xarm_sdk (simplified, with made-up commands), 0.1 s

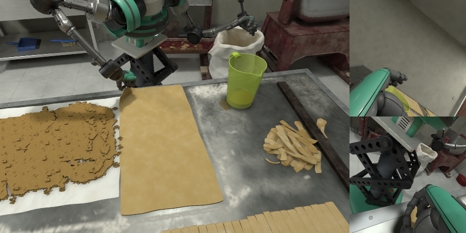R 146 -323 38, -14 3 -99, -4 100 3, 0, tips 18 37 107, 20 50 108, 6 45 63, -10 43 56, -22 42 51. L 518 85 288, -18 -98 -4, -91 18 -38, 96, tips 15 12 123, 21 -106 124, 4 -106 125, -13 -107 122, -28 -104 102. Camera 901 -980 783, -41 59 -70, 82 57 -1
right.set_servo_cartesian([145.5, -322.6, 38.4, 178.0, -8.0, -177.4])
right.set_gripper_position(0)
right.move_thumb(17.6, 36.5, 106.9)
right.move_index(19.5, 50.2, 108.4)
right.move_middle(6.2, 45.0, 63.0)
right.move_ring(-10.1, 42.8, 55.7)
right.move_little(-21.9, 41.7, 50.7)
left.set_servo_cartesian([517.8, 85.3, 288.3, -96.7, -67.6, 176.0])
left.set_gripper_position(850)
left.move_thumb(15.0, 12.0, 123.1)
left.move_index(21.1, -105.6, 124.2)
left.move_middle(4.0, -106.2, 125.3)
left.move_ring(-12.6, -106.9, 121.5)
left.move_little(-28.1, -104.4, 102.2)

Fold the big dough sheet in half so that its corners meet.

right.set_servo_cartesian([145.6, -322.6, 38.5, 178.0, -8.0, -177.4])
right.move_thumb(19.5, 53.3, 96.6)
right.move_index(22.5, 35.2, 96.1)
right.move_middle(6.2, 45.1, 63.0)
right.move_ring(-10.6, 42.3, 56.2)
right.move_little(-21.4, 41.3, 51.0)
left.set_servo_cartesian([517.8, 85.5, 288.2, -96.7, -67.5, 176.0])
